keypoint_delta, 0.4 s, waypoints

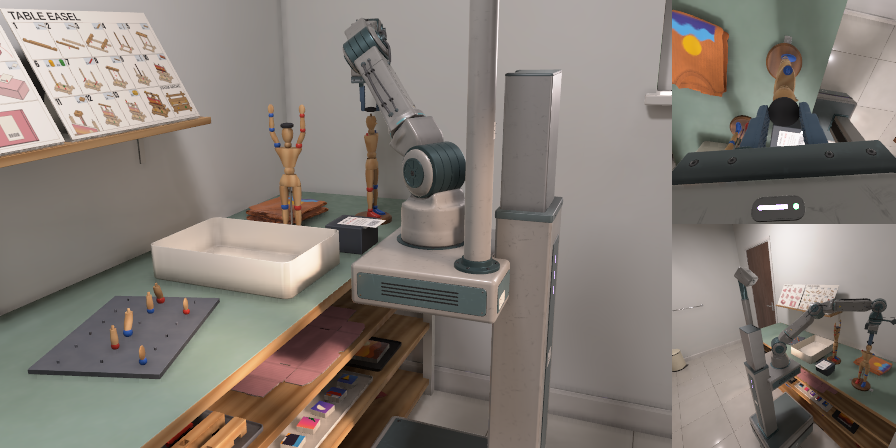R 100 203 2016, 0 100 -1, 98 0 -18, 35. Base. Camera 564, -1 27 96, 100 3 0

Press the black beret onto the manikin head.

R500501501534500494468500507 B500500500
